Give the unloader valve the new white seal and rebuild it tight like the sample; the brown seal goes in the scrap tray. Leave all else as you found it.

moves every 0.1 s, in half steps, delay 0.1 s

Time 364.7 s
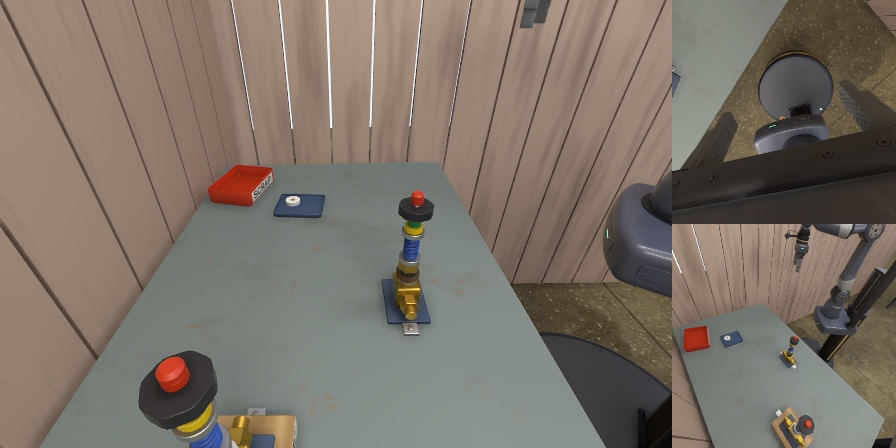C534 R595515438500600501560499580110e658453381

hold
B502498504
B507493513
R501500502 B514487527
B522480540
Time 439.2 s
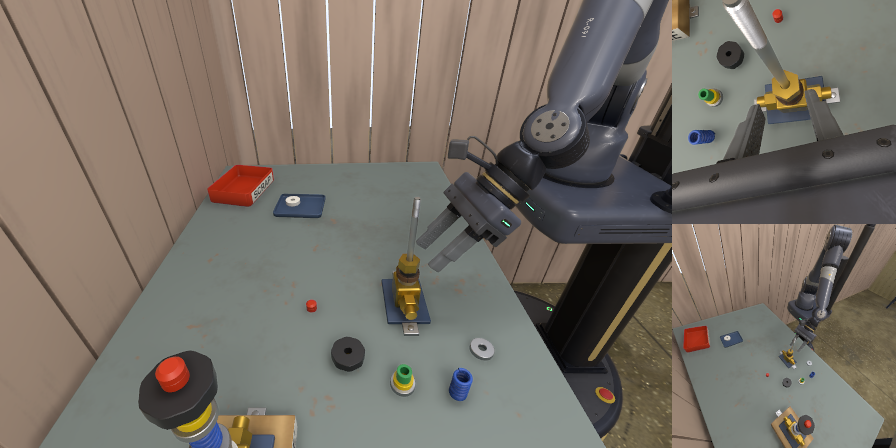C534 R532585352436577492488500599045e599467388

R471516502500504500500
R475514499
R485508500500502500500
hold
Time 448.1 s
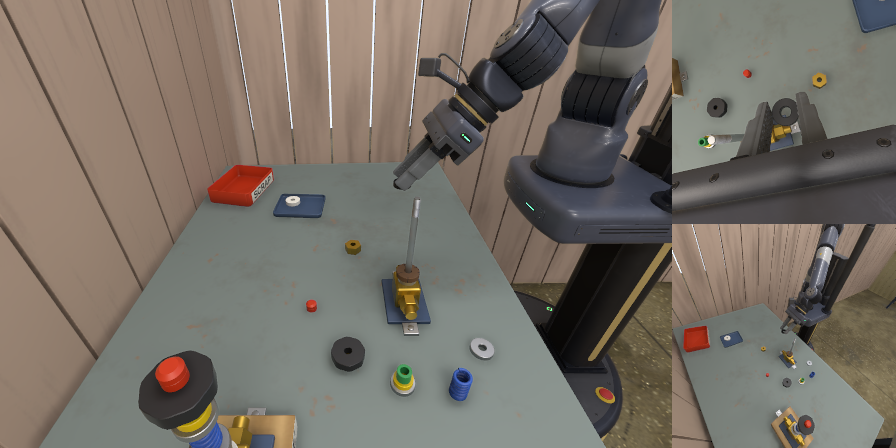C534 R524565373436577504507500600027e607458406

R498600551500512500500
R498604544500510500500
R501606533500508500500
R500606521
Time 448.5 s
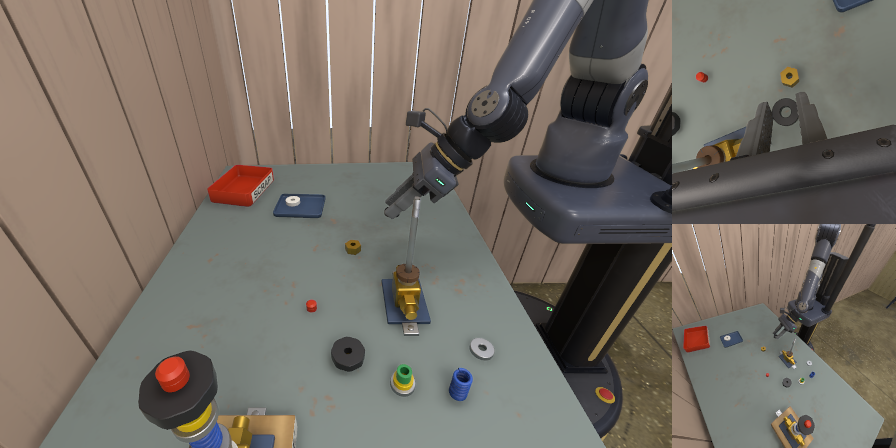C534 R523587385437577510516500599027e591466399

R499590511
R500562506498502501500
R503536503
R502522501
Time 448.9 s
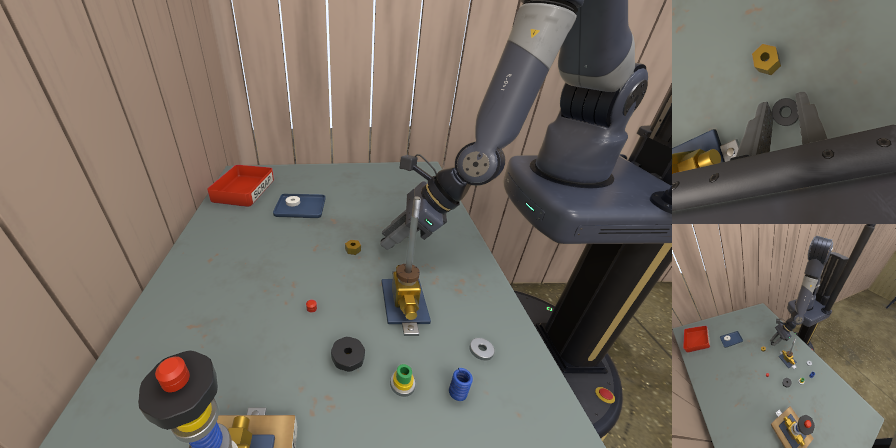C534 R522606388437577512518500598027e577479391

R500510500
R501504502
hold
hold
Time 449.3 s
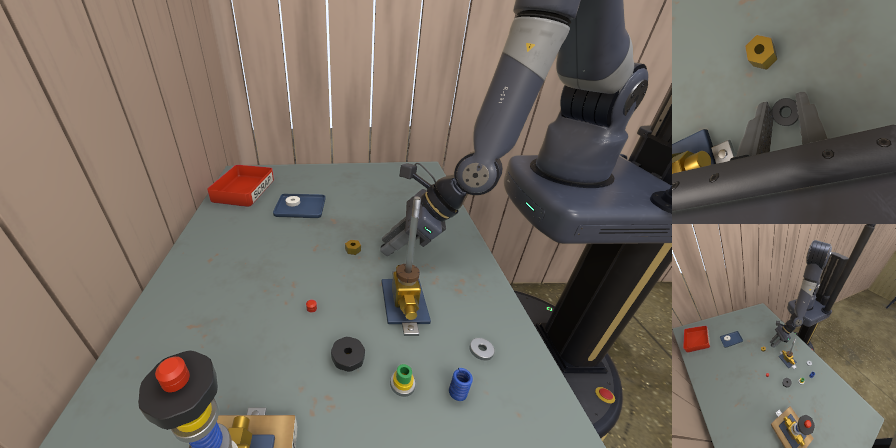C534 R522609387437577512519500598027e574482390

R501500502500500500510
R501498502500500500513
hold
hold
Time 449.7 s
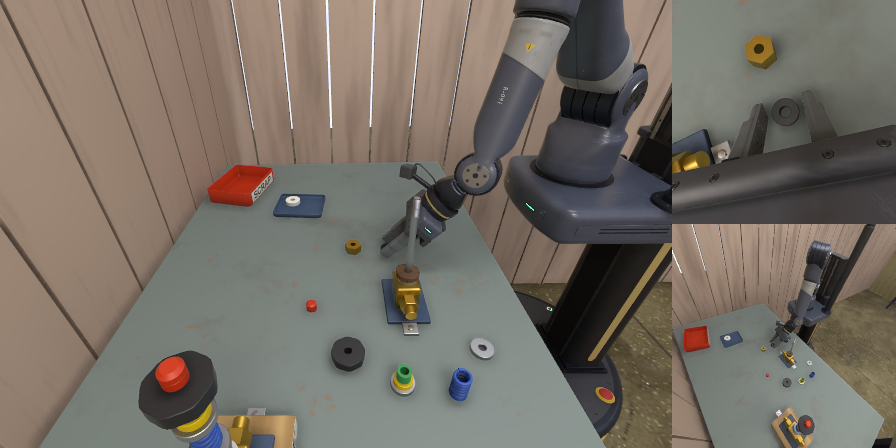C534 R522609388437577512519500598040e574482390

hold
R502496501
R512484499500498500500
R523468493500496500500
R538448479500488500500
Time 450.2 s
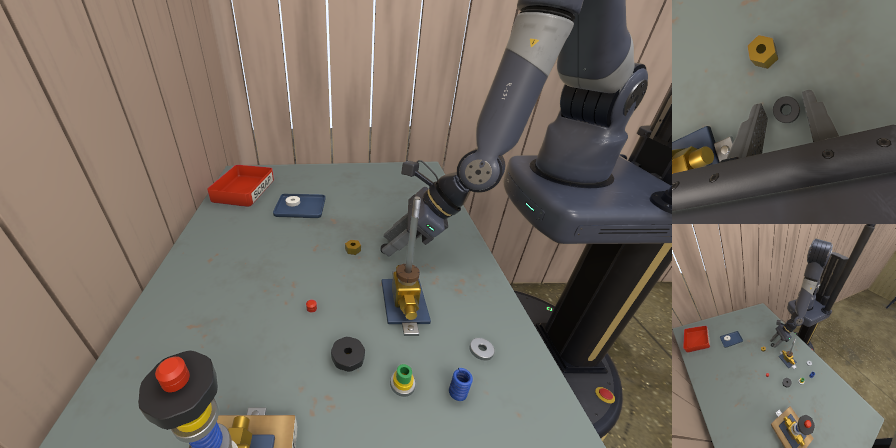C534 R524607387437577511518500598040e576480390

R549432459500478500500
R547430439500470500500
R538440422500466500508
R522456408500464500500
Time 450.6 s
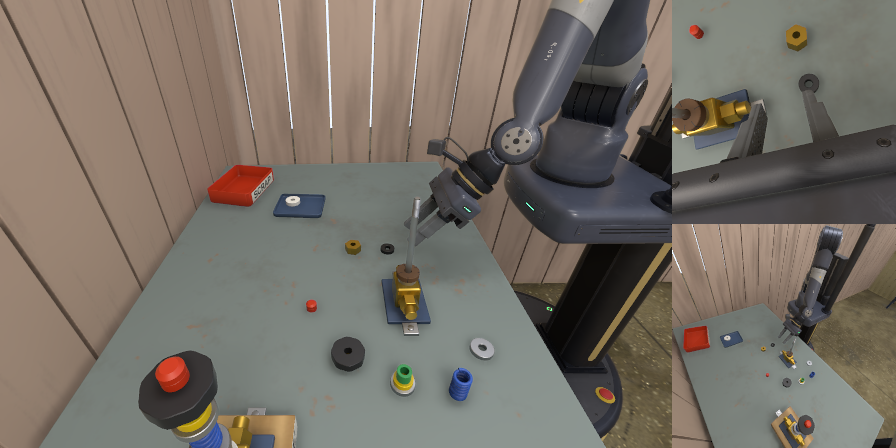C534 R533593376436577500500500600040e590469393

R507472400500464500500
R488496408500470500500
R474512424498480501500
R466518456
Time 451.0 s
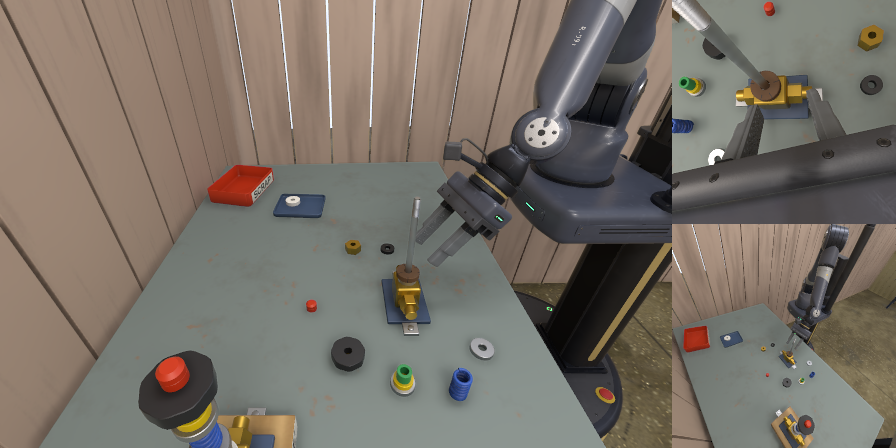C534 R533590356437576486477499597048e596467390

R468518484
R472516496
R476514496500502500500
R485508498
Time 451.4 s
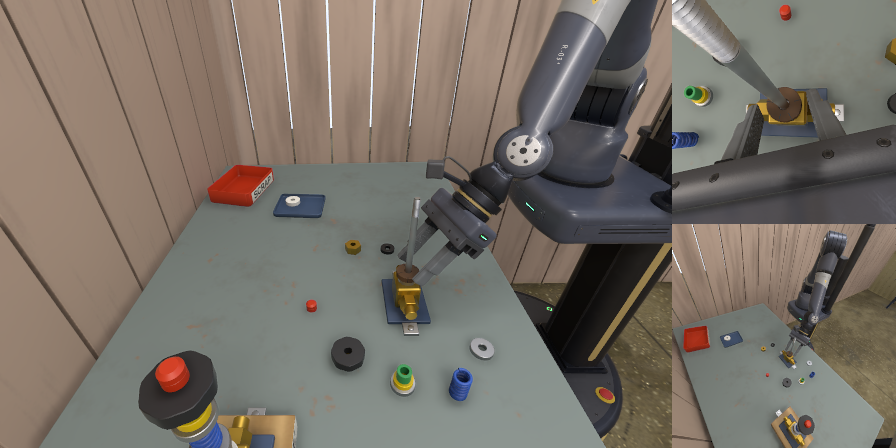C534 R527594352437576484475500597048e591472386

hold
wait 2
R501500502
R501500502500500500460
R501500502500500500460
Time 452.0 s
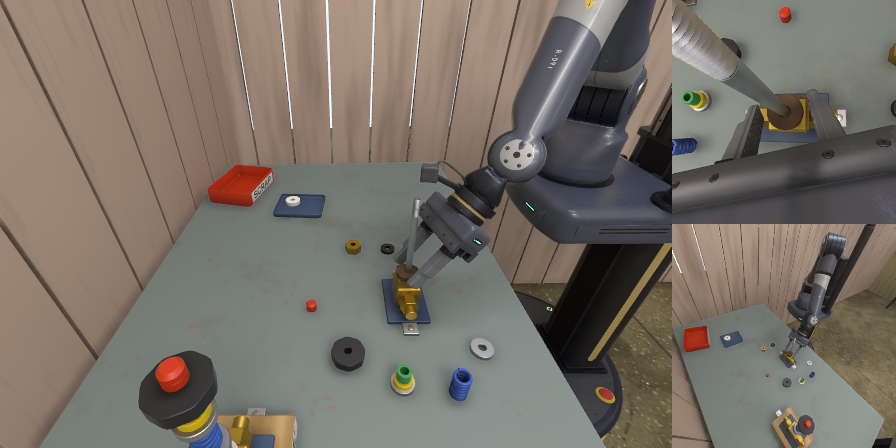C534 R525594351437576485476500597048e589473385

R501498502500500500460
R501498502498500501463
hold
hold
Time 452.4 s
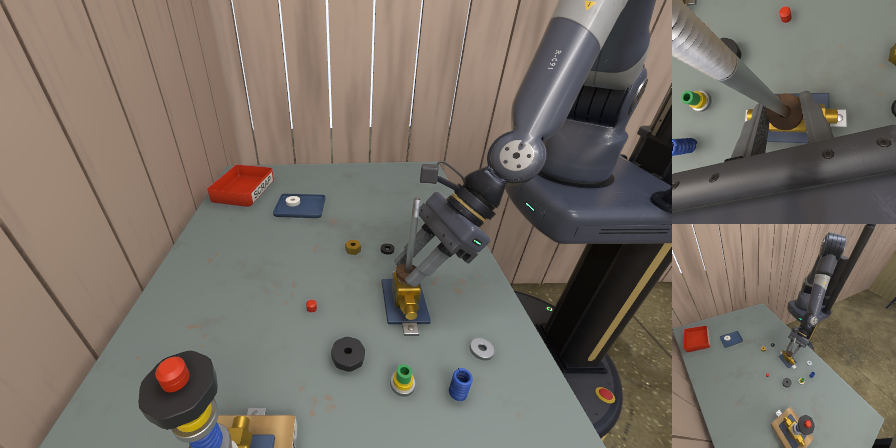C534 R525595351437576484476500597035e589473385

R501496502
R501478502
R502456501
R501430502
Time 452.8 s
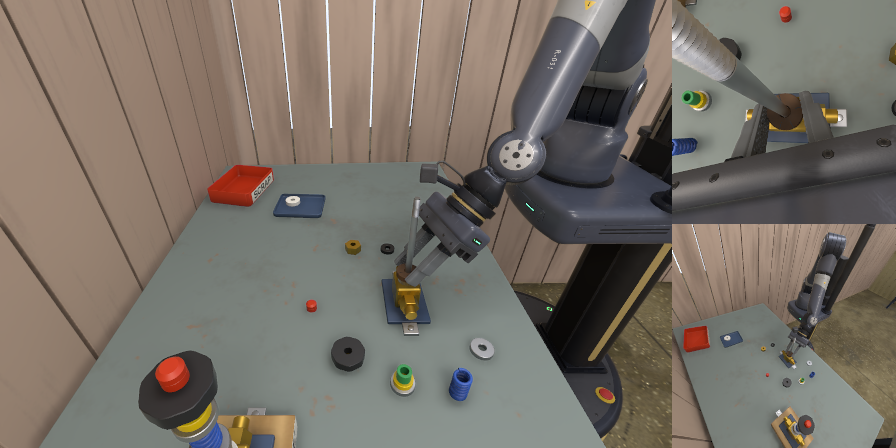C534 R525594351438577484476500597035e589473386

R501418502
R504406501
R504406501
R504412501
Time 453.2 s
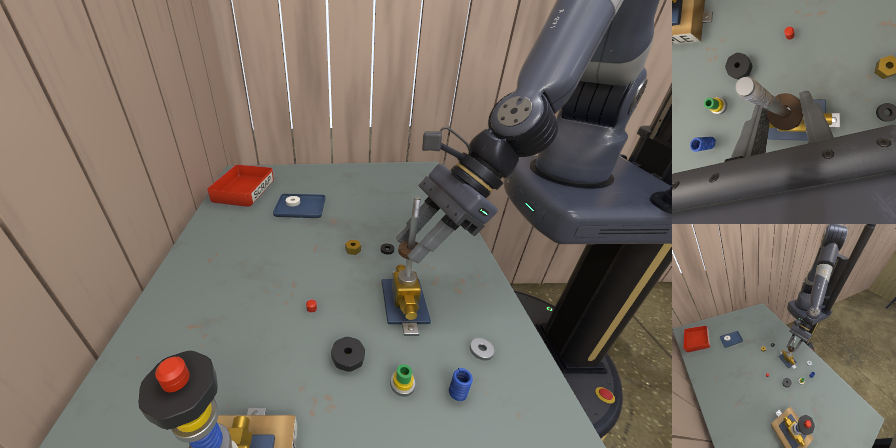C534 R525580351438577485476500597035e597465393

R504418501
R504418501
R502420501
R502422501
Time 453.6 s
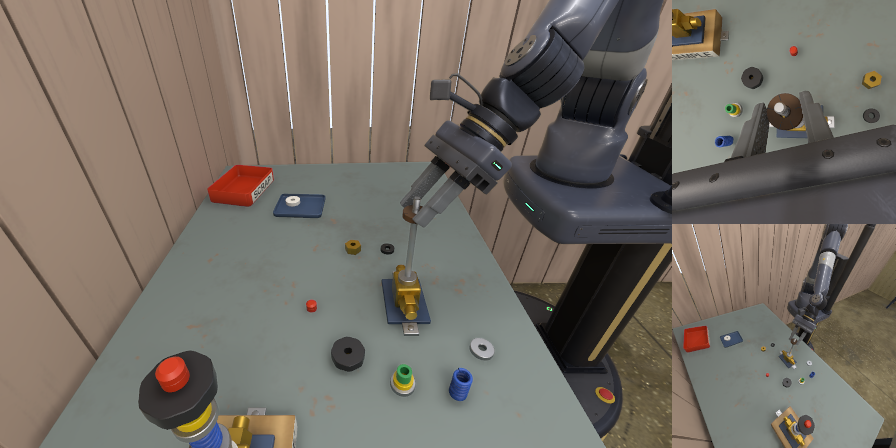C534 R526564352438577485476500597035e606459401

R501430504
R489460526500506500500
R467510551502512499500
R448530573500516500500
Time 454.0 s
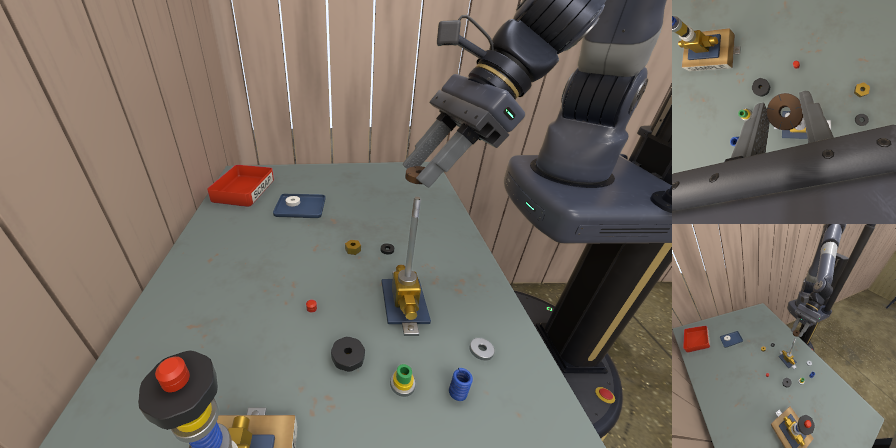C534 R525551353437576485478500597035e612456408

R440532588500518500500
R437530593500518500500
R435528592500520500500
R432528590500520500500
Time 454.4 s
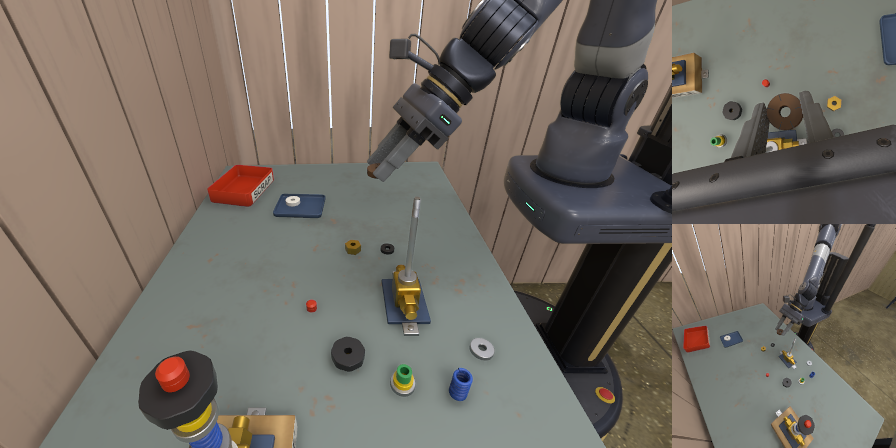C534 R512557371436577493490500599035e605458408

R432528590502518499500
R430528589501516502500
R431526586501516502500
R429526587500516500500
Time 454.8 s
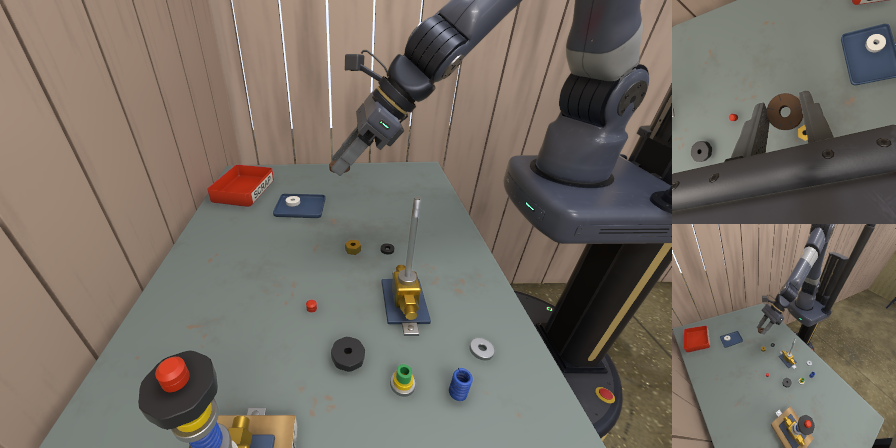C534 R497564390436577502503500600035e593462411

R429526585500514500500
R428526583501514502500
R428524583501514502500
R428524581500512500500
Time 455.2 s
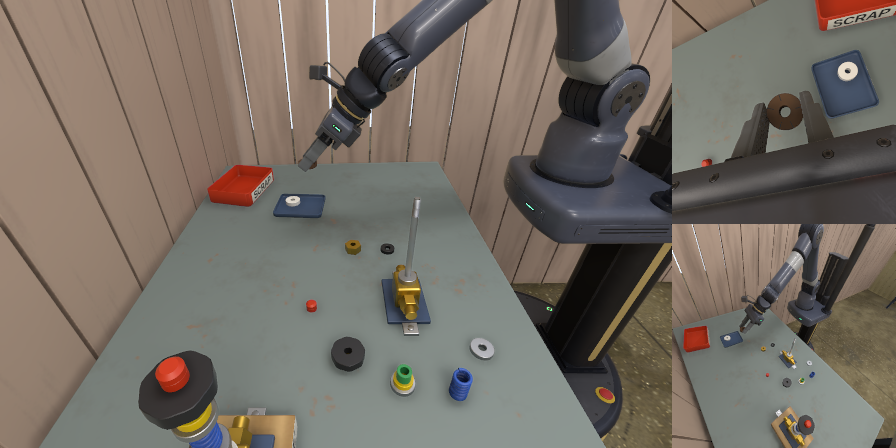C534 R483569406436577508513500599035e580469415

R426524582500510500500
R426526582501510502500
R425526580501508502500
R425526578500508500500
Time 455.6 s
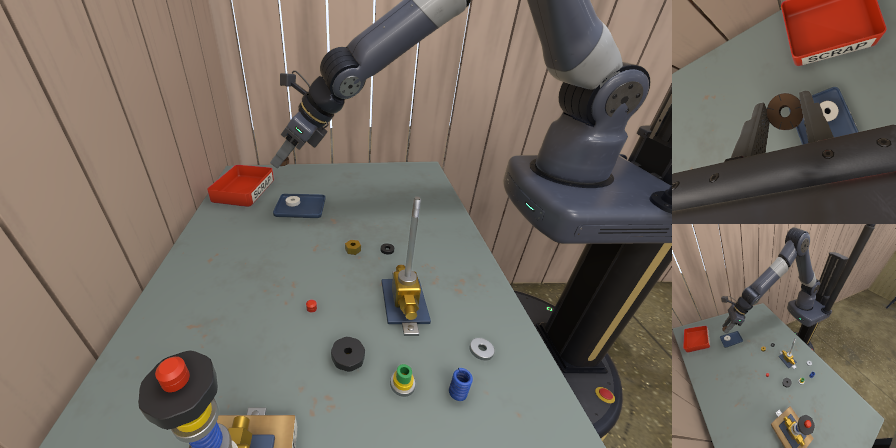C534 R464576426438577514523500597035e568479421

R423528578500508500500
R423530574501506502500
R425534571501506502500
R424540570
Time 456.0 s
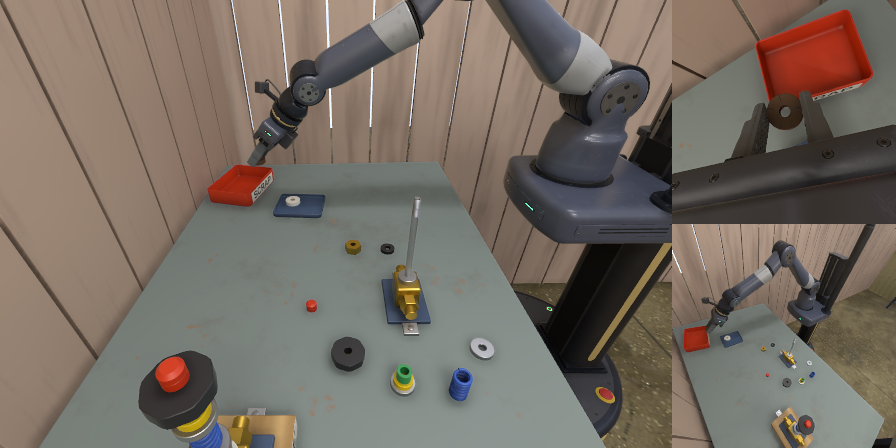C534 R447583443439577518528500596035e555494429

R427550565501504502500
R440566553501504502500
R455580540
R476574519
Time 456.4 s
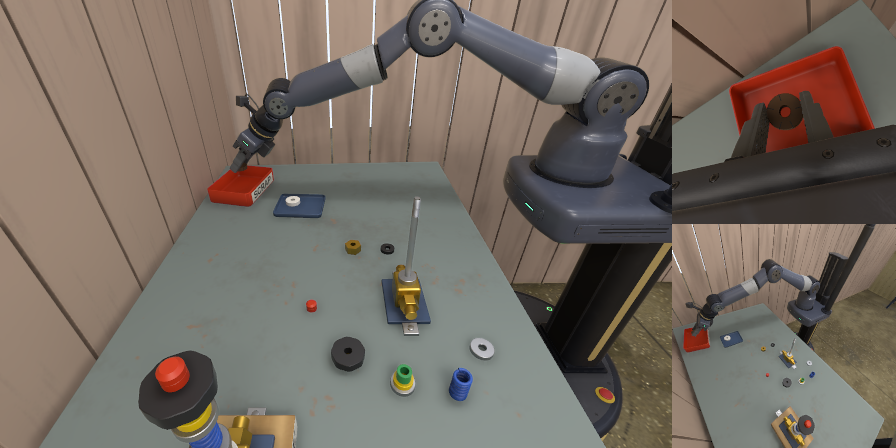C534 R432594457439577520531500595035e545517436

R495558504
R501534498
R502516499
R502504499
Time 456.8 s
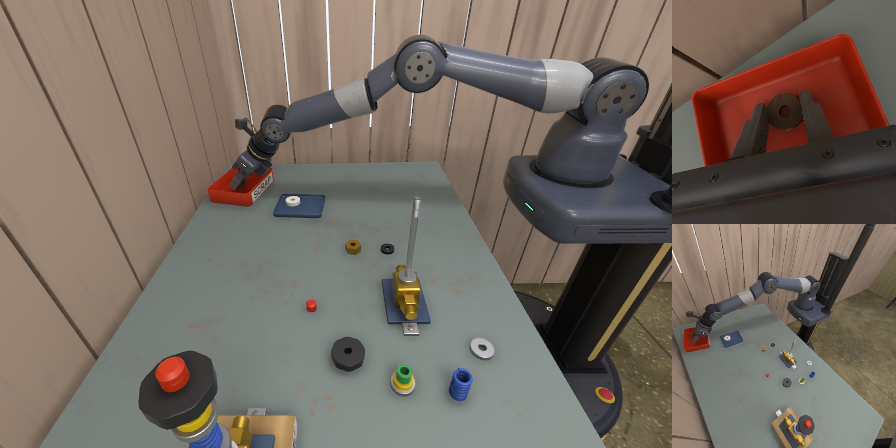C534 R428607459439576520531500595035e542531437

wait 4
R502498499
hold
hold
R502496499500500500511
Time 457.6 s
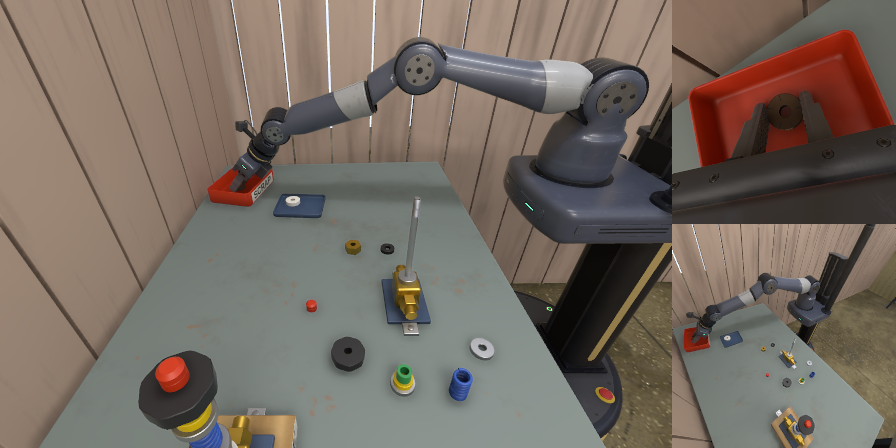C534 R428608459439576520531500595035e542531437

R502496499500500500514
R502496499
hold
hold
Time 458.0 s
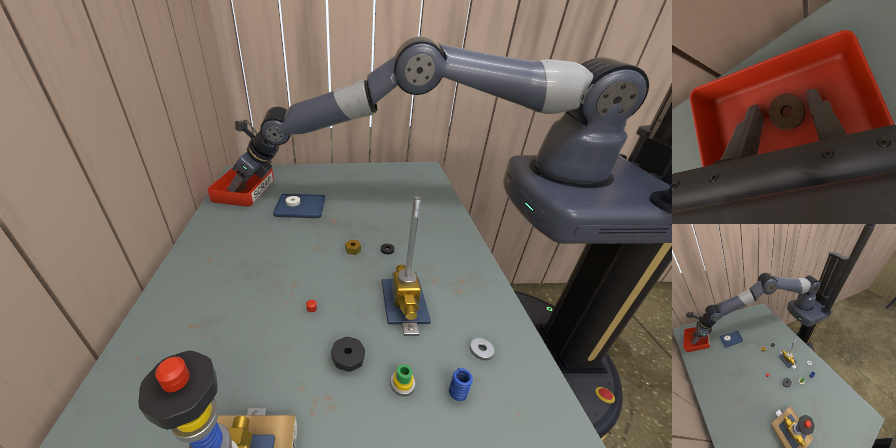C534 R428608459439577520531500595049e542531437

R502494499
R506480498
R515464496500502500500
R537448485500510500500
R561442472500518500500
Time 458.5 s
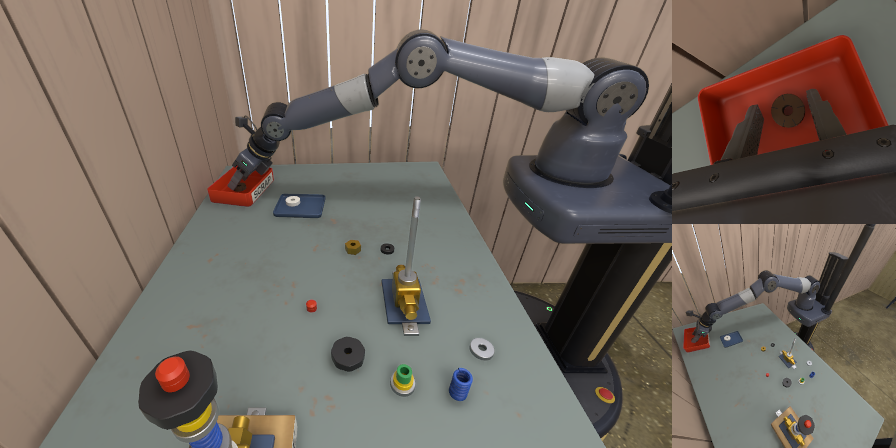C534 R430604458439577521532500595049e543526436

R578450461500528500500
R587468456499534498500
R589484454499536498500
R589496456500538500500
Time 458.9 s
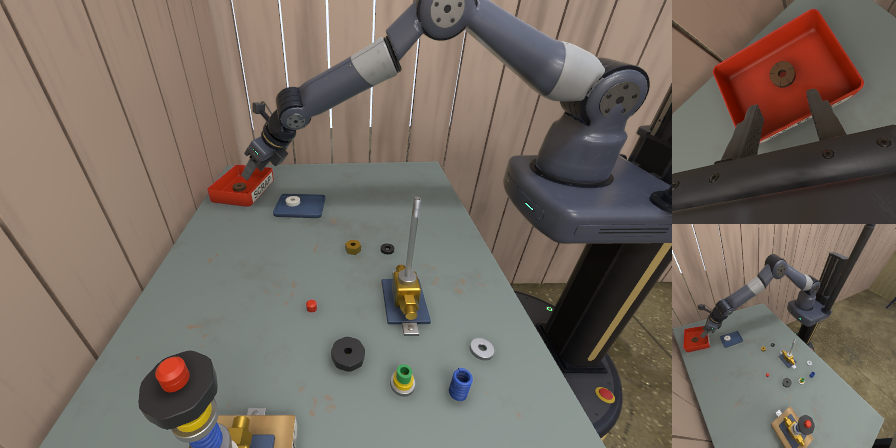C534 R445594451444576531549500587049e550504429

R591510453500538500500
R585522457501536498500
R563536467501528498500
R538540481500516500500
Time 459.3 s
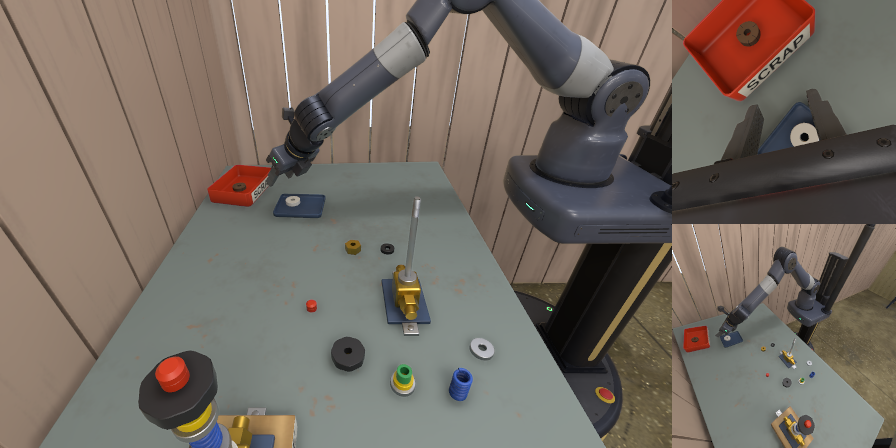C534 R464596441454576545570500571049e554496419

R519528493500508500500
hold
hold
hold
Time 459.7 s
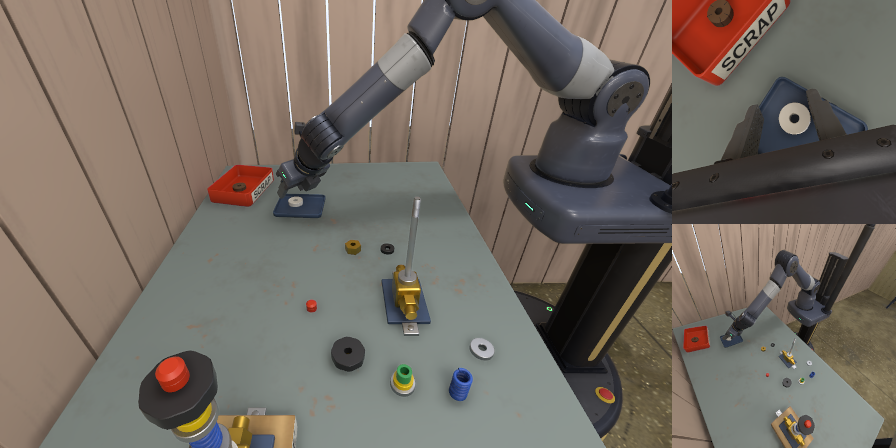C534 R468602438458576549576500565049e553498416

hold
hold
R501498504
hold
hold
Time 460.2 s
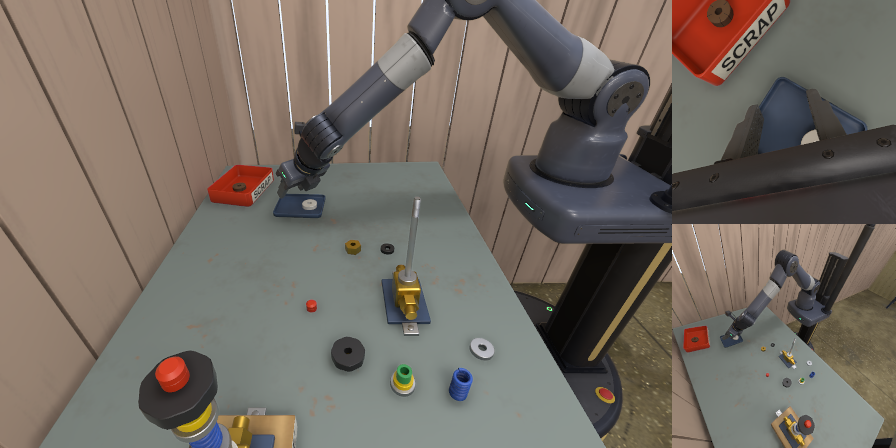C534 R468602438458576549576500565049e553498416

hold
R512494492500490500500
R527488484500480500500
R539486476500470500500
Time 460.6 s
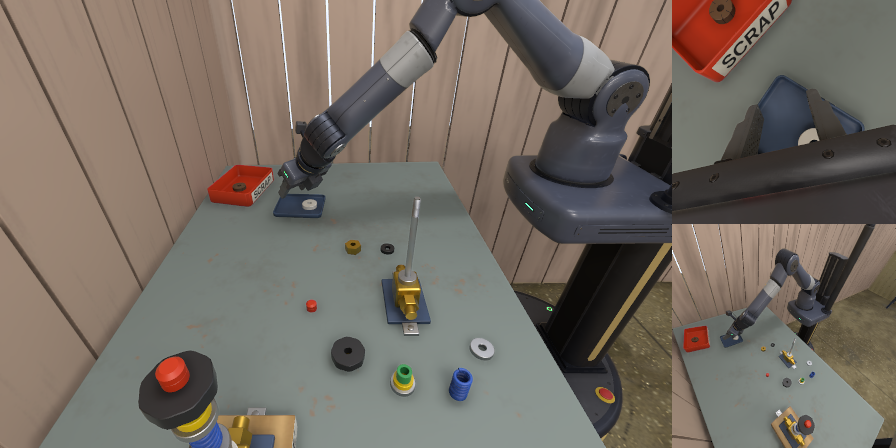C534 R470601437456576547572500569049e554497416

R542490473498466501500
R539502476498470501500
R529514485500480500500
R515512494500490500500
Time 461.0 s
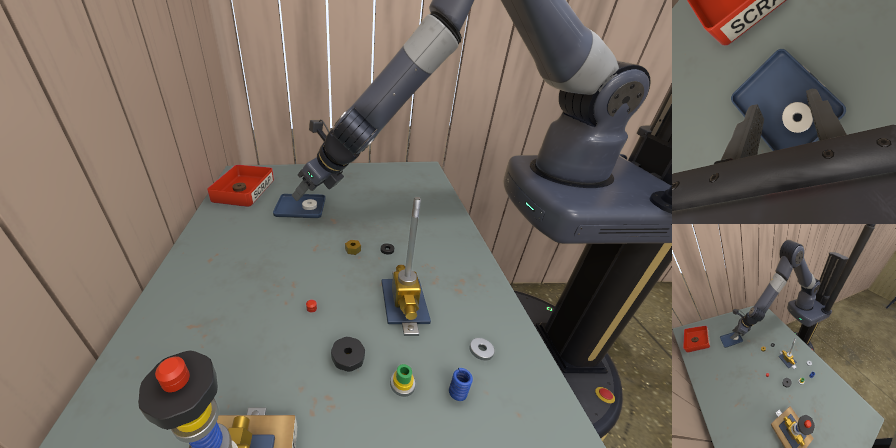C534 R477600432447576537557500582049e560488417

R506504498
hold
hold
R503522510
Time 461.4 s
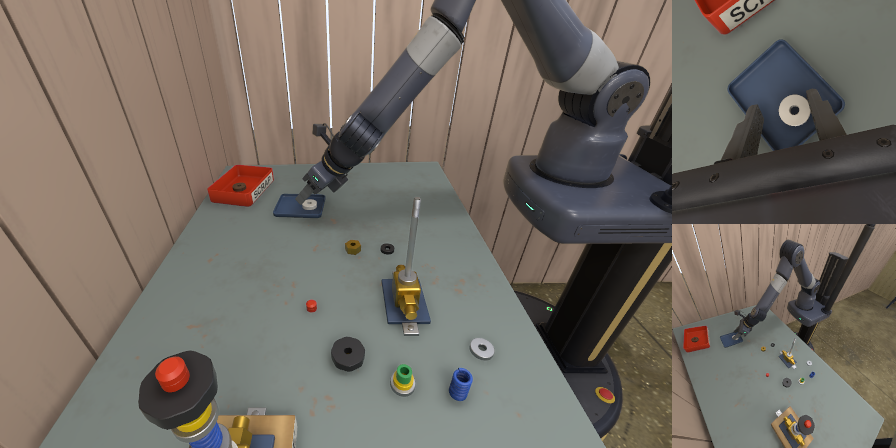C534 R479602431445576534553500585049e560488417

R502540516500502500460
R501532512500502500460
R501508504500500500460
R502498501500500500462
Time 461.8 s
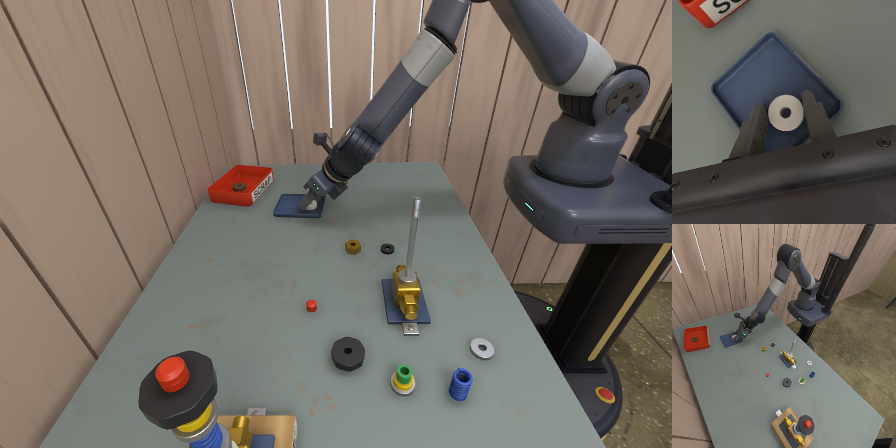C534 R479608433446577535554500584038e557492418

R502496501
R502482499
R503462497
R512440482500496500500
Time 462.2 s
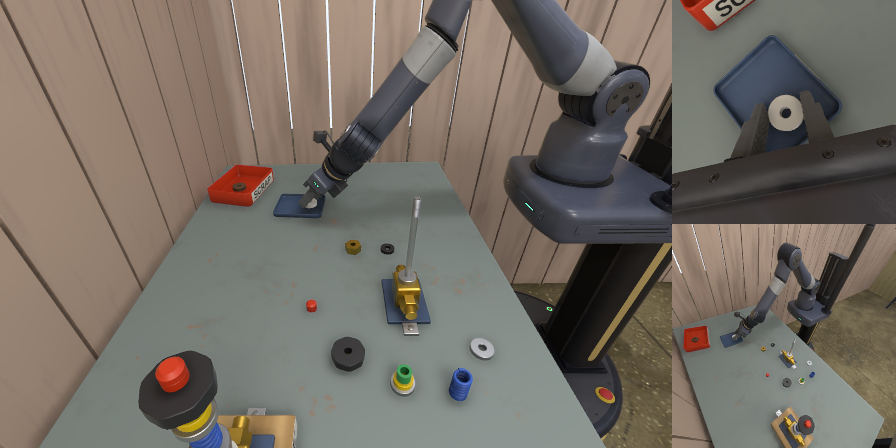C534 R479606433446577535554500584035e557491418

R523426464500494500500
R533424447500490500500
R538430435500488500500
R542436430500486500500
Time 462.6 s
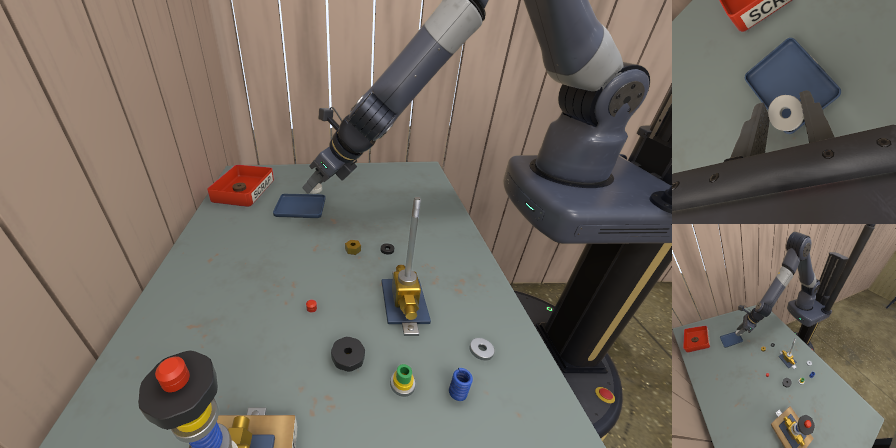C534 R484590424444576532549500587035e567480415

R544442427500484500500
R544444423500482500500
R546448422499482498500
R548450420499482498500
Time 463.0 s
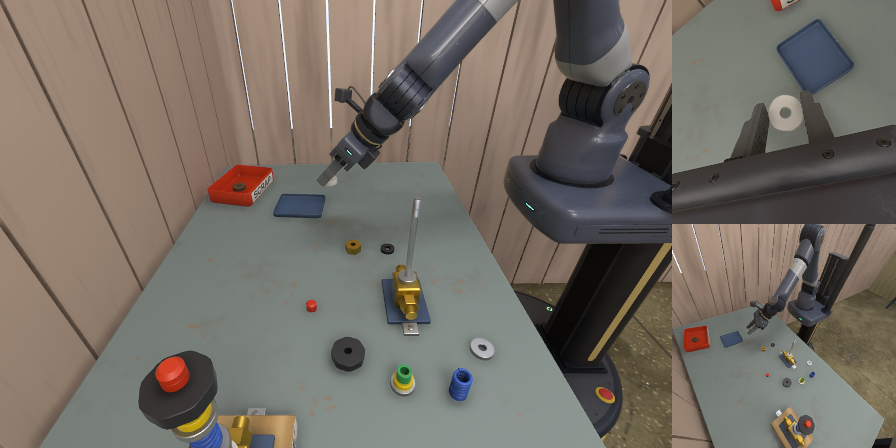C534 R494578407440576525538500593035e580470410

R547452418498482501500
R547454418498480501500
R548456420500480500500
R549456417500480500500
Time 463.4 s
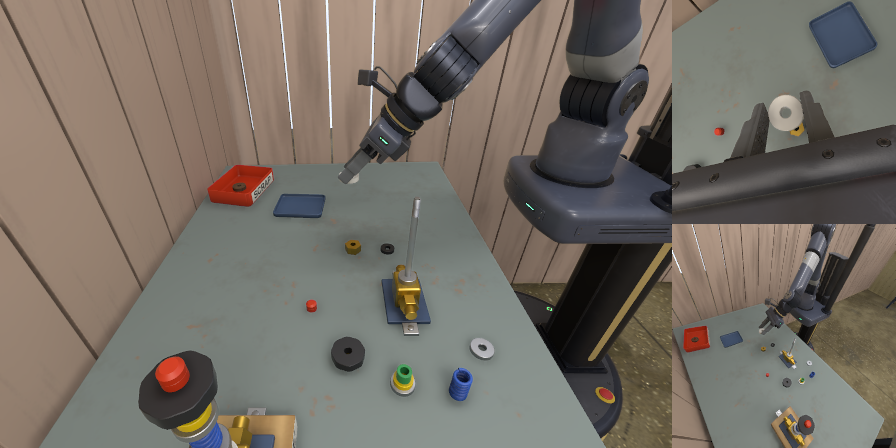C534 R504568389438577516524500597035e593463407

R549460415500478500500
R550462415500478500500
R549464415499478498500
R550468413499476498500
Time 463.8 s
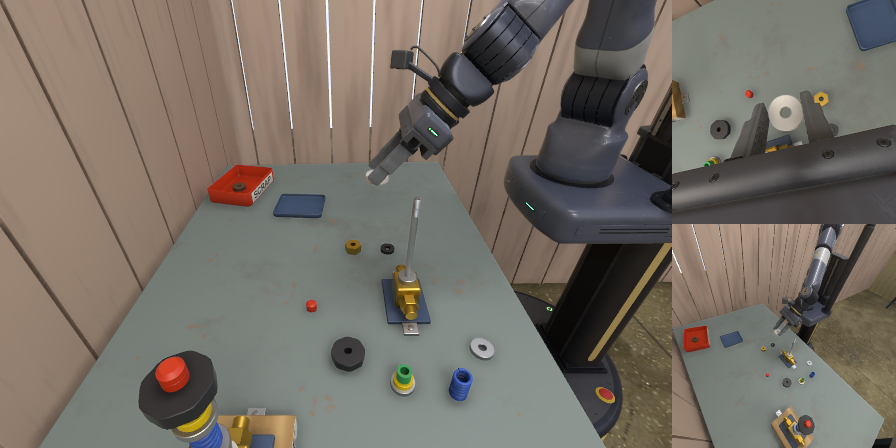C534 R515559370436576506509499600035e603459405

R549474415498478501500
R541486432498482501500
R528498452500486500500
R514502475
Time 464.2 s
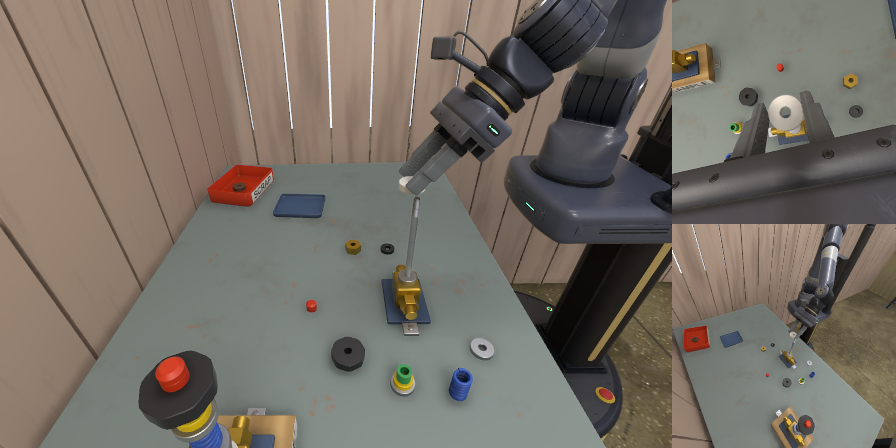C534 R524555354436577496494500600035e609458403

hold
R501498502
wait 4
R499500504
hold
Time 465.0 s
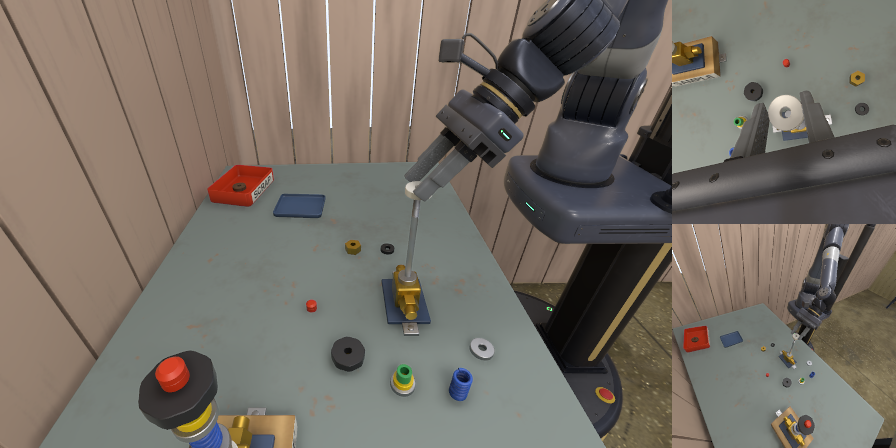C534 R525555352436577495492499600035e610458402

hold
hold
R501502502
R501508502
R501512502
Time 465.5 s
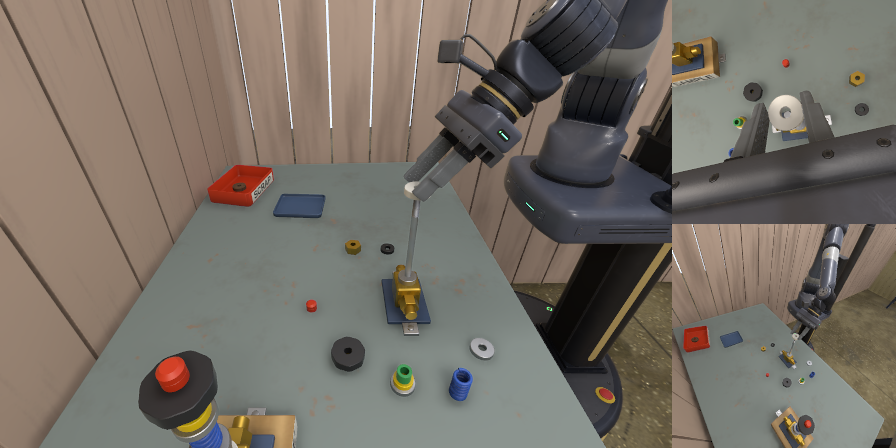C534 R525556352436577495492499600035e609458402

R501512502
hold
hold
R501528504
